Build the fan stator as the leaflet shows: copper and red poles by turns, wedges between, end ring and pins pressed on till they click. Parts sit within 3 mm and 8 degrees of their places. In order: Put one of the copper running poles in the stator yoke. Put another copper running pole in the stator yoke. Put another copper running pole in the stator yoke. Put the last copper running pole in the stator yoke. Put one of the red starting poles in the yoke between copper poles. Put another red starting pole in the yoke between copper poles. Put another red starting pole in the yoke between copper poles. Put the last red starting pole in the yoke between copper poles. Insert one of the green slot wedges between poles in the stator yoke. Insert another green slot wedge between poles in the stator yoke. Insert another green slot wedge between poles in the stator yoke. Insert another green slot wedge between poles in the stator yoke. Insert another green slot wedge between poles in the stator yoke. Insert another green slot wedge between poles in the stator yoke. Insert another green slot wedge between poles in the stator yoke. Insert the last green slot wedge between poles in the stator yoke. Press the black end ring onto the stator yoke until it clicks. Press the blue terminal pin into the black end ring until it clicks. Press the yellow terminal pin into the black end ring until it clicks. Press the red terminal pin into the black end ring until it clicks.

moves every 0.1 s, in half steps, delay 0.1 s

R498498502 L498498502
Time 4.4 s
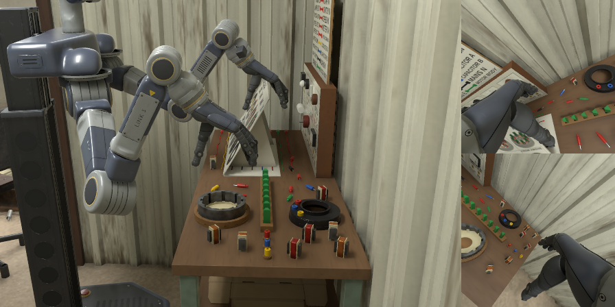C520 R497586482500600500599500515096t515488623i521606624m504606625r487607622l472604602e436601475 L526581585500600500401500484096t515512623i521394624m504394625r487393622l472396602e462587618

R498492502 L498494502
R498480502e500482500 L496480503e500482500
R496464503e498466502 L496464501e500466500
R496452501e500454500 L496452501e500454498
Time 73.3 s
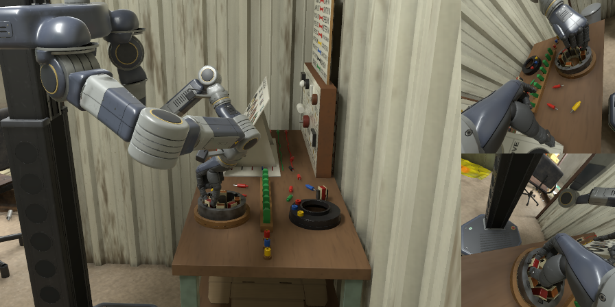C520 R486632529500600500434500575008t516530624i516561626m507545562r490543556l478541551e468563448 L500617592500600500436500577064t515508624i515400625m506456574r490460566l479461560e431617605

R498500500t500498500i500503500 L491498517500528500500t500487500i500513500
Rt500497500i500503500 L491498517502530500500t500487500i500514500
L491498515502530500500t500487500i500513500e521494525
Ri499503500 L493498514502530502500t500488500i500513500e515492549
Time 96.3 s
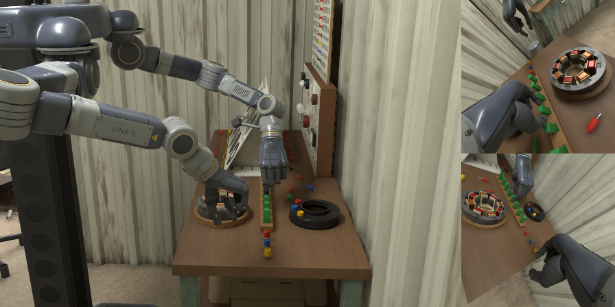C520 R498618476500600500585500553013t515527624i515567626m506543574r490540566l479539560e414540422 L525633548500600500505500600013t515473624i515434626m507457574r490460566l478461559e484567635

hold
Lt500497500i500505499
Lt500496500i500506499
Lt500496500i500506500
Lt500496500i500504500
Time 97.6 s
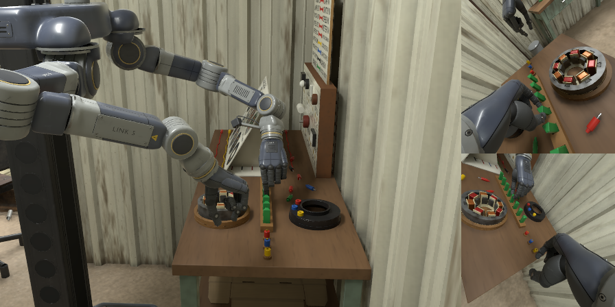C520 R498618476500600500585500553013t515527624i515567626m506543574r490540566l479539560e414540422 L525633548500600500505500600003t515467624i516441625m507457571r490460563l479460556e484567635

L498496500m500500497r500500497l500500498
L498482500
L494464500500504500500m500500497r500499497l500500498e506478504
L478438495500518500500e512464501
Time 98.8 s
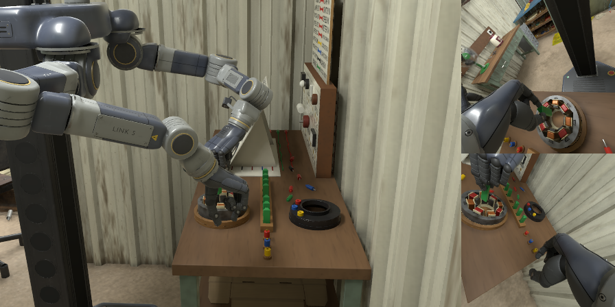C520 R498618475500600500585500553013t515527624i515567626m506543574r490540566l479539560e414540422 L489616534500600500587500549004t515467624i516442626m507455563r490458556l478458551e492560619

L467510490500524502500e504504470
hold
L496502502
L498500502500500500500
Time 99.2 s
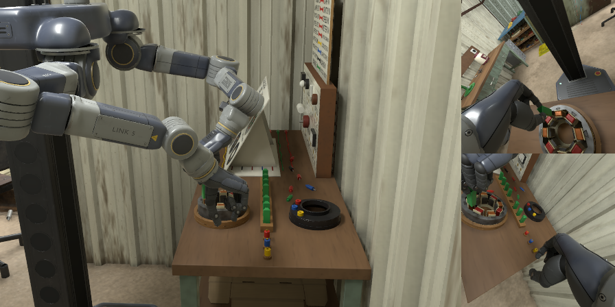C520 R498618476500600500585500553013t515527624i515567626m506543574r490540566l479539560e414540422 L483618532500600500594500533004t515467624i516442626m507454563r489457556l478458551e494560611

L498500502
hold
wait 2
L496504502500502496500
L496510502502502494500
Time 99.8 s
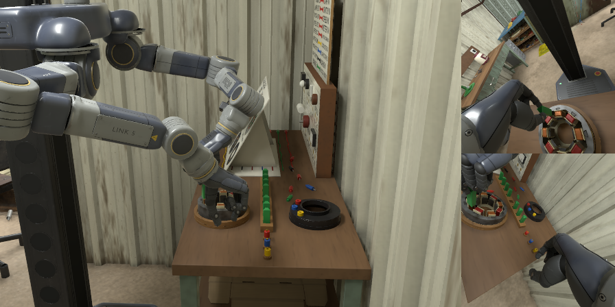C520 R498618476500600500585500553013t515527624i515567626m506543574r490540566l479539560e414540422 L483618532500600500594500533004t515467624i516442626m507454563r489457556l478458551e494560611

L496510500
L498508500
L500508502
L502508504
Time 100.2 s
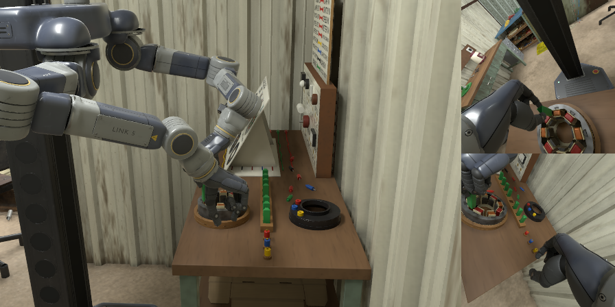C520 R497618476500600500585500553013t515527624i515567626m506543574r490540566l479539560e414540422 L483620532502600501595498532004t515467624i516442626m507454563r489457556l478458551e493561611

L502510504
L500512502
L498508502
hold
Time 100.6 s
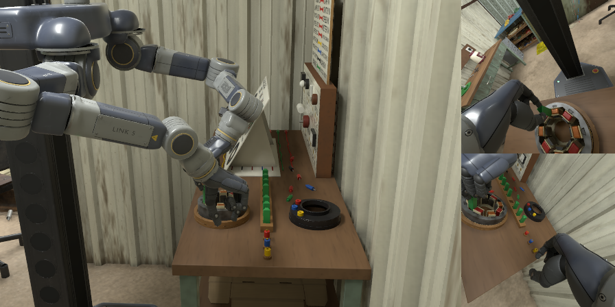C520 R498618476500600500585500553013t515527624i515567626m506543574r490540566l479539560e414540422 L483623532502600501595498532004t515467624i516442626m507454563r489457556l478458551e493562611

hold
L498510502
L498522502
L496530500
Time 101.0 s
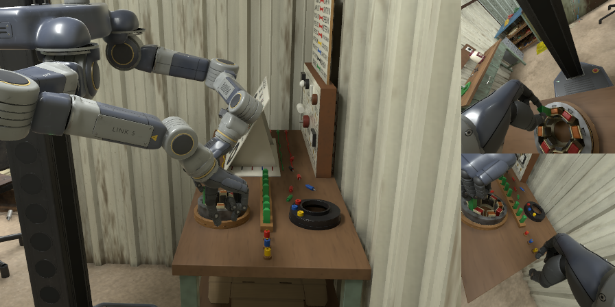C520 R497618476500600500585500553013t515527624i515567626m506543574r490540566l479539560e414540422 L483624532502600501595498533004t515467624i516442626m507454563r489457556l478458551e493563611

L496528500e498508492
L496520502
L498512502
L498506502
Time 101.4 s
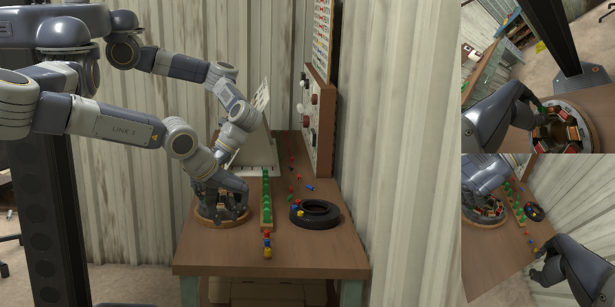C520 R498618475500600500585500553013t515527624i515567626m506543574r490540566l479539560e414540422 L483630532502600501595498532004t515467624i516442626m507454563r489457556l478458551e492566610

hold
hold
Lt500494498i501506498
Lt500498499i500502499
Lt500501500i500499500
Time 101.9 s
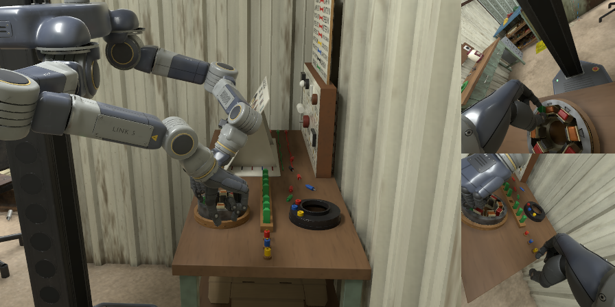C520 R498618476500600500585500553013t515527624i515567626m506543574r490540566l479539560e414540422 L483631532502600501595498533004t515467624i516442626m507454563r489457556l478458551e492566610

Lt500502500i500498500
Lt500503500i499497500
Lt500504500i499496500
Lt500502500i499496500m500500502r500501501l500501501
Li500497500m500499504r501503503l500500503
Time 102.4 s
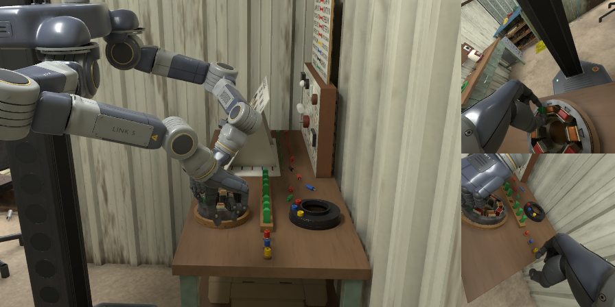C520 R498618476500600500585500553013t515527624i515567626m506543574r490540566l479539560e414540422 L483631532502600501595498533011t515472624i515437626m507454563r489457556l478458551e492566610

Lm500501505r500502506l500501504
Lm499502507r500501504l501502506
L498496502r500500503l501501503
L500484502r500499504l501500502
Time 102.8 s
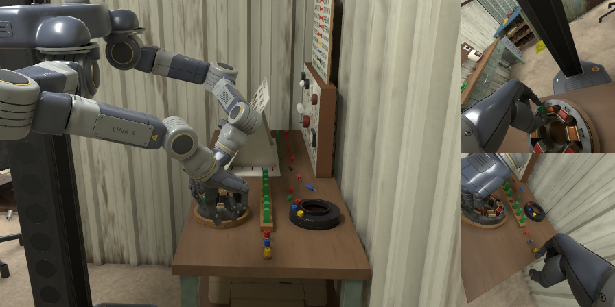C520 R498618476500600500585500553013t515527624i515567626m506543574r490540566l479539560e414540422 L483631532502600501595498533011t515472624i515435626m506456570r490460561l478460556e492566610

L504470502500496500500m500500502r500500504l500500502
L526468498500478500500m500500502r500499503
L552474497500456500500m500500502r500500502e501488524
L578486495498434502500m500500502l501501501e496496534
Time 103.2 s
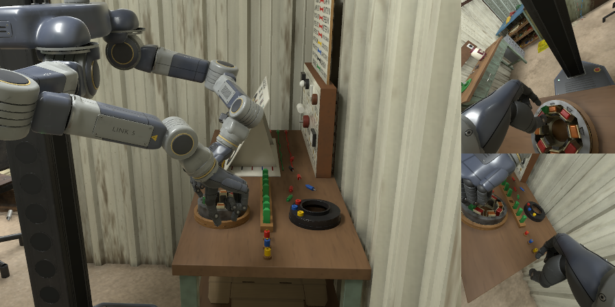C520 R497618475500600500585500553013t515527624i515567626m506543574r490540566l479539560e414540422 L485626532502600501592497539011t515472624i515435626m506457573r490460565l478460559e492564611

L594496492498418502500e494500534
L602500492498412500500e494500530
L602498492498412500500e495498524
L596498494498418500500e497496518
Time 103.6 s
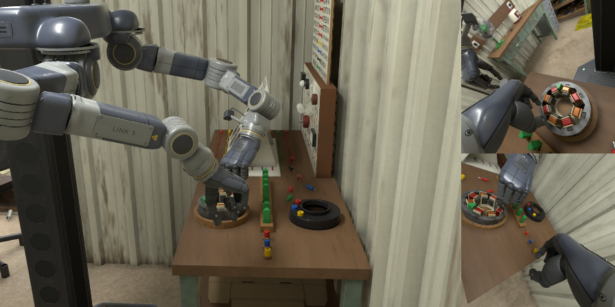C520 R498618476500600500585500553013t515527624i515567626m506543574r490540566l479539560e414540422 L505624530500600501556499583011t515472624i515435626m506457574r490460566l479461560e492563618

L584500495498428498500e499494512
L554506497498452498500e500496504
L524508499498478498500
L506506500500492498500
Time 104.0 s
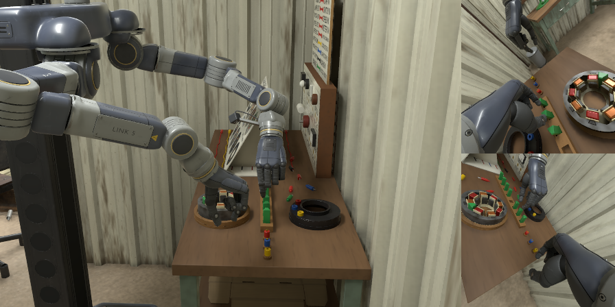C520 R498618476500600500585500553013t515527624i515567626m506543574r490540566l479539560e414540422 L522625528499600500509500600011t515472624i515435626m506457574r490460566l479461560e491562621

L500502502
hold
hold
hold
L498508502
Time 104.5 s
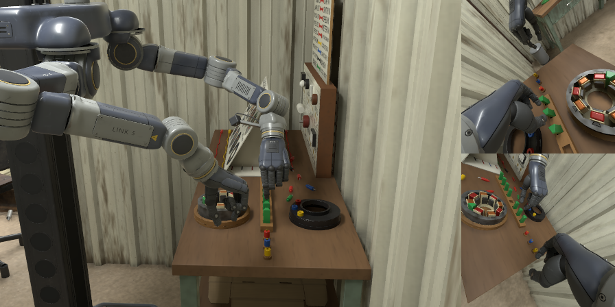C520 R498618476500600500585500553013t515527624i515567626m506543574r490540566l479539560e414540422 L524626528500600500505500600011t515472624i515435626m506457574r490460566l479461560e491562621

L498516502
L498524502
L498526502
L498522502
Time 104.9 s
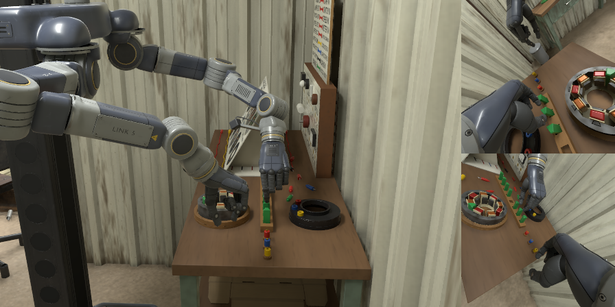C520 R498618476500600500585500553013t515527624i515567626m506543574r490540566l479539560e414540422 L524630528500600500505500600011t515472624i515435626m506457574r490460566l479461560e490565620

L498516502
L498508502
hold
hold
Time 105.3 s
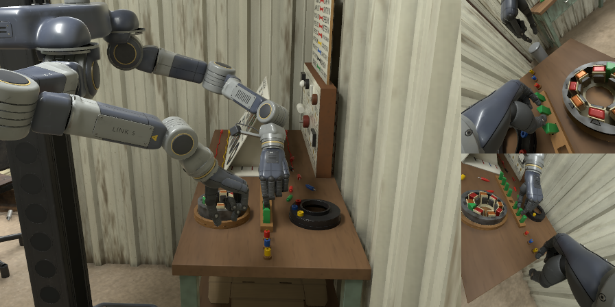C520 R498618476500600500585500553013t515527624i515567626m506543574r490540566l479539560e414540422 L524633528500600500505500600011t515472624i515435626m506457574r490460566l479461560e490566620

Lt500496500i500505500
Lt500495500
Li500506500
Lt500496500i501506500
Lt500501500i500502500
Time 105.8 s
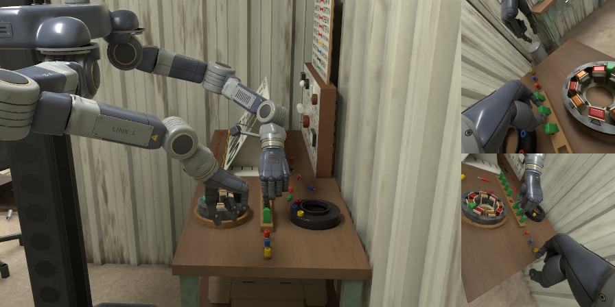C520 R498618476500600500585500553013t515527624i515567626m506543574r490540566l479539560e414540422 L524633528500600500505500600005t515468624i515440626m506457574r490460566l479461560e490566620

Lt500496499i501505498m500500499r500500499
Lt501491497i501509496m500500497r500500497l500500497
Li501508497l501500497
L498496502t501490497m500500497r500500497
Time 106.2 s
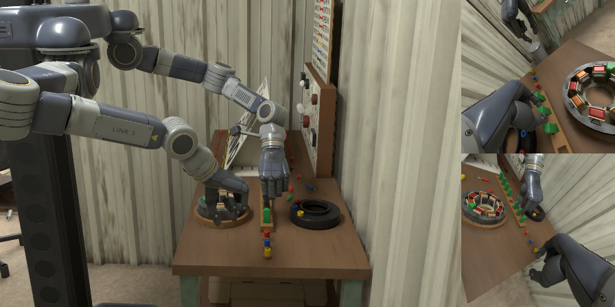C520 R498618476500600500585500553013t515527624i515567626m506543574r490540566l479539560e414540422 L524633528500600500505500600003t515468624i516442625m506456573r490460564l479461558e490566620

L498486500m500500497r500500497l501499498
L496468500i501508498m500500497l500500498
L482444501498494498500m500500497r500500497l500500498e507464518
L464428498500486500500t501492498m500500497r500500497l500500498e506446530
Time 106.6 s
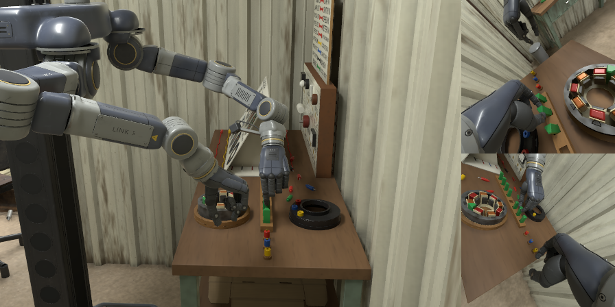C520 R498618476500600500585500553013t515527624i515567626m506543574r490540566l479539560e414540422 L524630528500600500505500600003t515467624i516441625m506456570r490460561l479460555e490565620

L440434494500474500500e504438532
L417450491500464500500m500500497r500499497l500499498
L409472491500462502500
L411494491500464502500m500500497l500499498
